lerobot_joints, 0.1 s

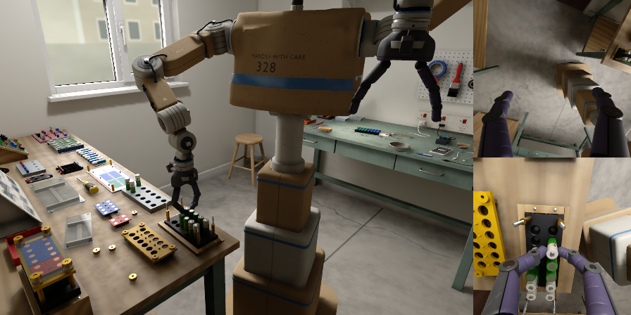R joints 70 26 -112 87 -58 -16 -10, 341 -229 865, 0 0 -100, -94 34 0, 14, tips 0 -16 146, 0 15 147. L joints 135 39 -116 108 -84 33 -117, 362 305 1242, 0 0 -100, 0 -100 0, 126, tips 0 75 146, 0 -74 147. Torso joints 667. Base. Camera 1022 276 1371, -84 -40 -36, -43 90 0
{"right_j1.pos": 70.2, "right_j2.pos": 26.3, "right_j3.pos": -112.2, "right_j4.pos": 87.3, "right_j5.pos": -58.1, "right_j6.pos": -16.3, "right_j7.pos": -10.4, "right_grip.pos": 11, "right_thumb_x.pos": 0.0, "right_thumb_y.pos": -15.5, "right_thumb_z.pos": 145.8, "right_index_x.pos": 0.0, "right_index_y.pos": 15.2, "right_index_z.pos": 146.6, "left_j1.pos": 134.6, "left_j2.pos": 39.3, "left_j3.pos": -116.3, "left_j4.pos": 108.0, "left_j5.pos": -83.8, "left_j6.pos": 32.7, "left_j7.pos": -117.3, "left_grip.pos": 100, "left_thumb_x.pos": 0.0, "left_thumb_y.pos": 74.6, "left_thumb_z.pos": 146.0, "left_index_x.pos": 0.0, "left_index_y.pos": -74.0, "left_index_z.pos": 146.6, "t1.pos": 667.0, "forward.pos": 0.0, "left.pos": 0.0, "turn_left.pos": 0.0}

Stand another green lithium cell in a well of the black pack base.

{"right_j1.pos": 71.4, "right_j2.pos": 27.0, "right_j3.pos": -111.4, "right_j4.pos": 89.5, "right_j5.pos": -59.9, "right_j6.pos": -16.3, "right_j7.pos": -8.5, "right_grip.pos": 16, "right_thumb_x.pos": 0.0, "right_thumb_y.pos": -19.5, "right_thumb_z.pos": 145.8, "right_index_x.pos": 0.0, "right_index_y.pos": 17.3, "right_index_z.pos": 146.4, "left_j1.pos": 134.6, "left_j2.pos": 39.3, "left_j3.pos": -116.3, "left_j4.pos": 108.0, "left_j5.pos": -83.8, "left_j6.pos": 32.7, "left_j7.pos": -117.3, "left_grip.pos": 100, "left_thumb_x.pos": 0.0, "left_thumb_y.pos": 74.6, "left_thumb_z.pos": 146.0, "left_index_x.pos": 0.0, "left_index_y.pos": -74.0, "left_index_z.pos": 146.6, "t1.pos": 666.9, "forward.pos": 0.0, "left.pos": 0.1, "turn_left.pos": 0.0}
